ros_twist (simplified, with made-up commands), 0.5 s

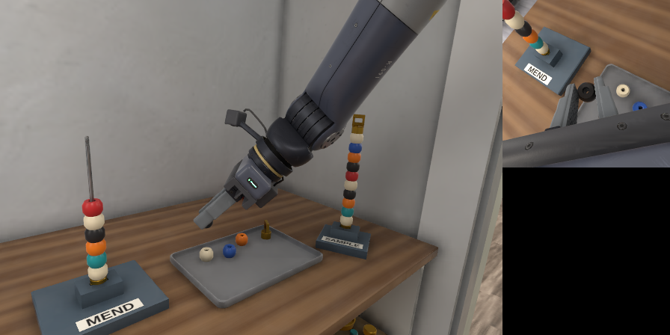R 530 58 115, 44 55 -71, 78 -62 1, 24. Base. Camera 104 268 314, 80 -55 -24, -56 -83 4

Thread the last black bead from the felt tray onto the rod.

twist: {linear: {x: 0.012, y: 0.114, z: 0.200}, angular: {x: 0.01, y: -0.02, z: 0.06}}
gripper: {position: 0.016}
cmd_vel: {linear: {x: 0.000, y: 0.000}, angular: {z: 0.000}}
